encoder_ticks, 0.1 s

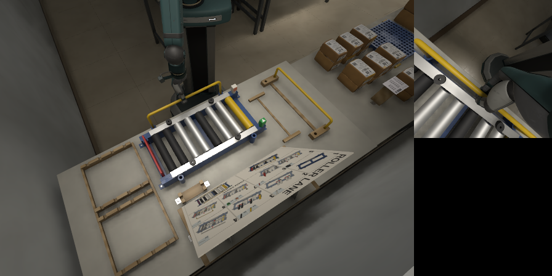R joints 6 37 112 31 146, 546 -46 133, 54 28 -80, -71 -37 -61, 0, tips 16 41 122, 20 52 126, 5 52 123. Torso joints 742. Base. Camera 1121 65 902, -44 -1 -90, 3 100 -3
2117,2474,3318,2397,3714,0,16,41,122,20,52,126,5,52,123,742,0,0,2048

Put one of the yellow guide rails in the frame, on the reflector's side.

2115,2486,3309,2394,3716,0,18,46,120,21,48,124,4,52,123,742,0,0,2048
